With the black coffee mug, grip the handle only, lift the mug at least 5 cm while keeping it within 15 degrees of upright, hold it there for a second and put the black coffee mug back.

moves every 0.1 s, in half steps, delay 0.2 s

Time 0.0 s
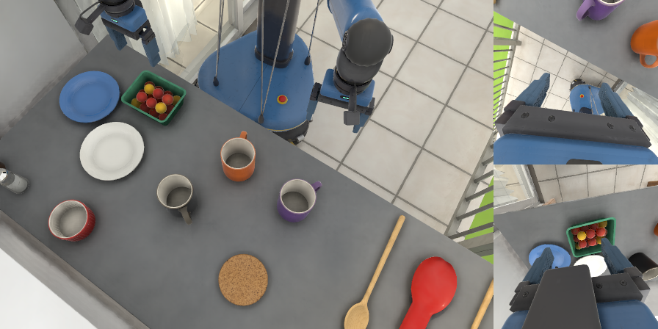C568 R431676390503599489585492448094e447642471 L543676346497600491404500529094e549645426

hold
B501501500
B504503500
B509507500
B514511500
B518514500
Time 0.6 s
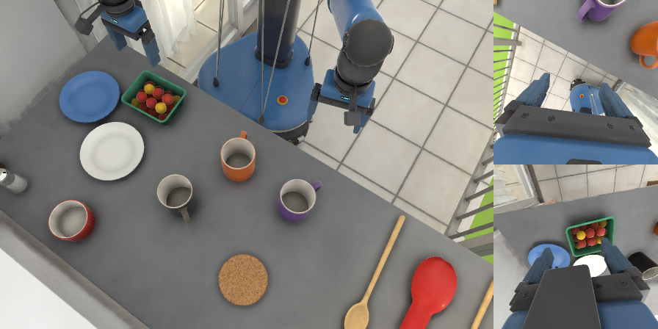C568 R431675389503599489585492448094e447642470 L544675345497600491404500529094e550645425

B521517500
B524519501
B527522501
B530524500
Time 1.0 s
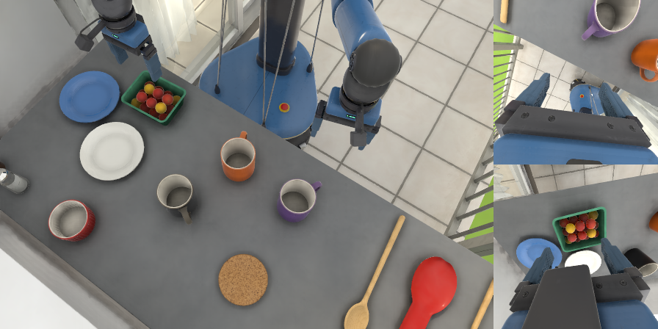C568 R433676378503599489585492448094e449642460 L546676334497600491404500529094e551645416

B532525500
B533526500
B535528500
B535528500
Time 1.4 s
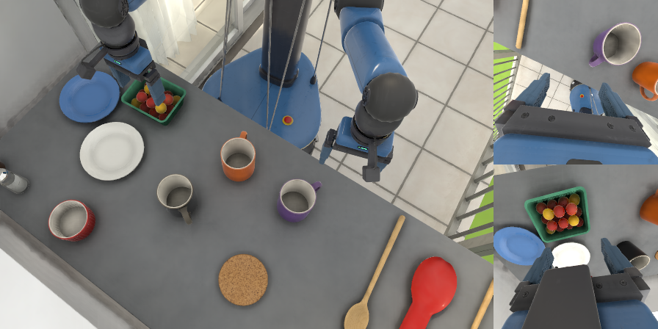C568 R437675361503599489585492448094e452642444 L549676317497600491404500529094e555645399

B535528501
B534527501
L500498502 B533526500
B531525500
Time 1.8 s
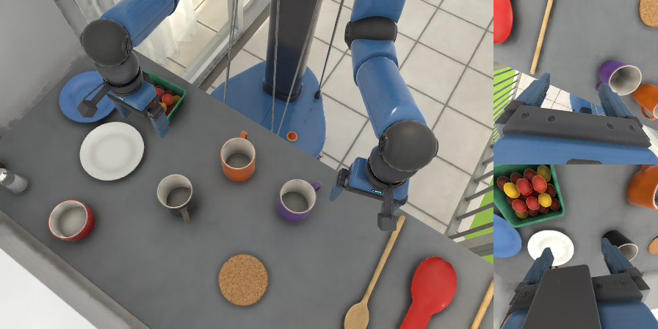C568 R441676341503599489585492448094e456642424 L554676297497600491404500529094e559645380

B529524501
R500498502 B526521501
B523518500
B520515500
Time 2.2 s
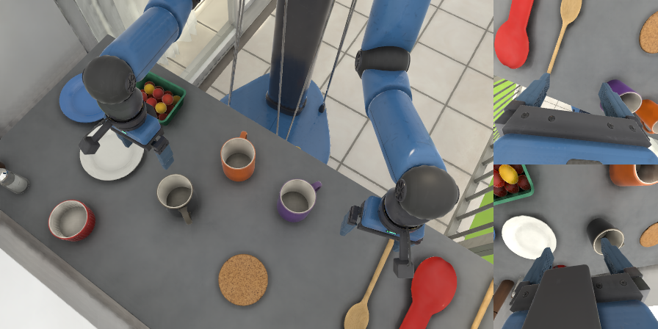C568 R444676324503599489585492449094e459642407 L557676280497600491404500529094e562645362

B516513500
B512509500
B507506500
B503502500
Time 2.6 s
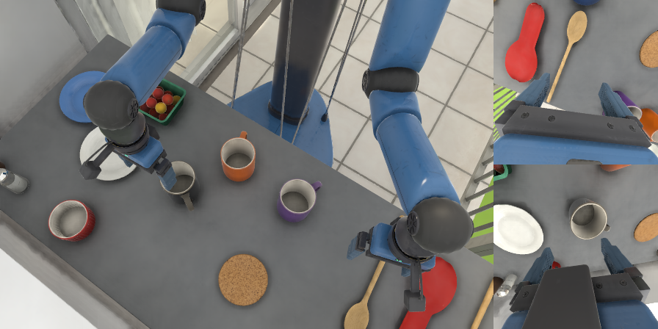C568 R446676314503599489585492449094e462642395 L559676270497600491404500529094e565645351

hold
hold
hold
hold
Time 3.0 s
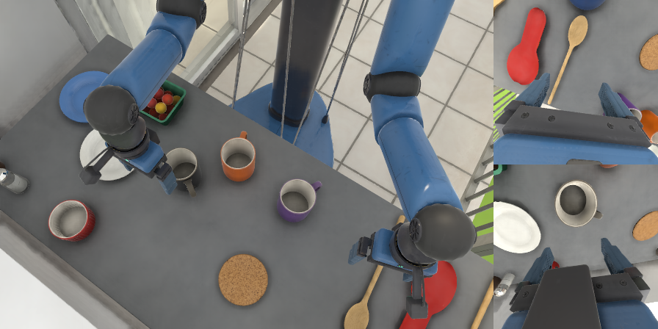C568 R446676312503599489585492449094e462642393 L559676268497600491404500529094e565645349

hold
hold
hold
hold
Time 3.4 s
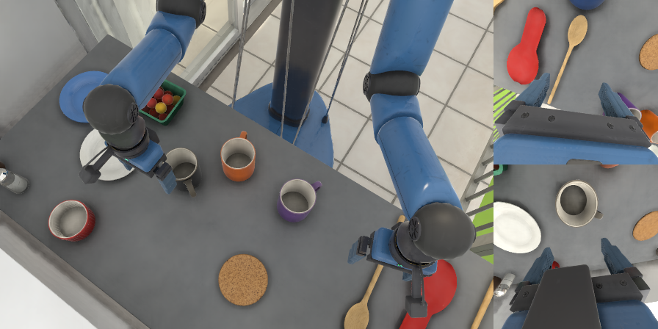C568 R446676312503599489585492449094e462642393 L559676268497600491404500529094e565645349

R502498498496510500468
R506500494492524498500
R510500492488536496500
R512498488484544494500
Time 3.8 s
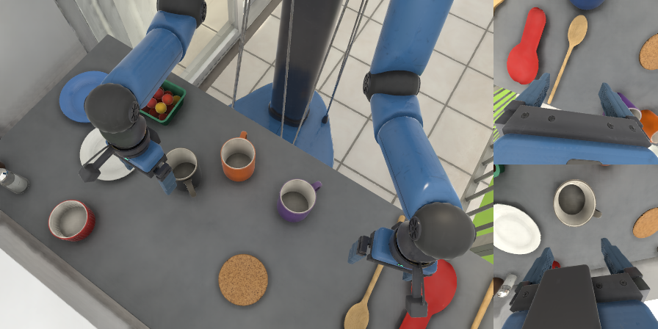C568 R447676312502599487582491444093e462642393 L559676269497600491404500529094e565645349

R512498488482552492500
R512498488482556490500
R514498486482556486500
R514498486484556484500
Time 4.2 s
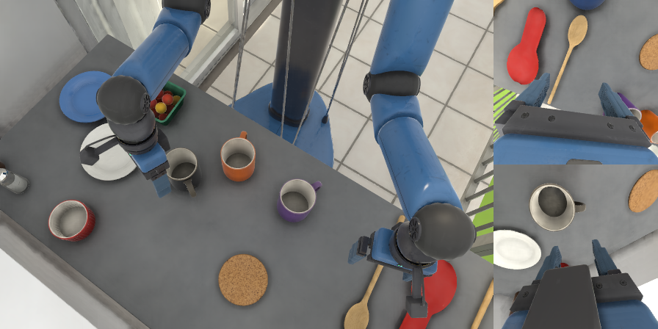C568 R449675309500597475557479420062e464644398 L559676268497600491404500529094e565645349

R514498488484556482500
R514500488486556480500
R514500488488554480500
R516500488490554478500
